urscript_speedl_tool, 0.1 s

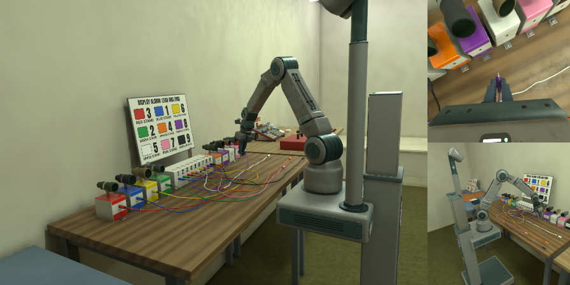R 135 356 1631, -20 94 27, 80 0 59, 10. Base. Camera 440, -1 18 98, 100 5 0

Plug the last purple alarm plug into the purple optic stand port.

speedl(in_tool([0.076, -0.048, 0.083, 0.34, -0.01, -0.86]), a=5)
rq_move(255)
set_base([0.000, 0.000, 0.00])
